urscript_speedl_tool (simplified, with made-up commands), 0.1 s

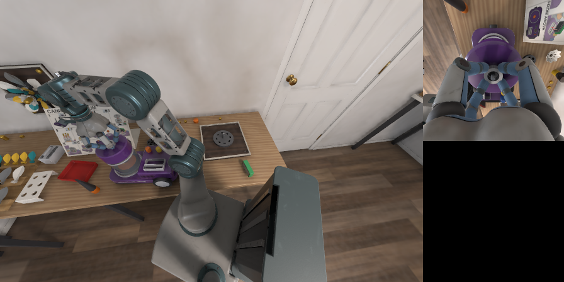R -467 512 389, 0 100 0, 69 0 72, 33, tips 0 -26 156, 26 0 157, 0 26 157, -26 0 157. Base. Head -69 52. Camera 777, 0 79 62, 100 0 0

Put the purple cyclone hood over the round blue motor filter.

speedl(in_tool([-0.011, -0.002, 0.005, 0.00, 0.00, 0.00]), a=5)
rq_move(225)
set_thumb([0.000, 0.000, 0.000])
set_index([0.000, 0.000, 0.000])
set_middle([0.000, 0.000, 0.000])
set_ring([0.000, 0.000, 0.000])
set_base([0.000, 0.000, 0.00])
set_head([0.00, 0.00])
